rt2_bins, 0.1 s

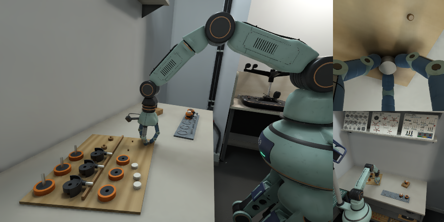R 587 45 23, 0 0 -100, 6 -100 0, 22, tips 0 -20 146, 16 9 146, -16 9 146. Base. Camera 340 711 391, 23 -93 -29, -96 -26 9

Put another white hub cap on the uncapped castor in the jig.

0 128 127 131 128 128 128 242 128 128 128 128 128 128 128 128 128 128 128 128
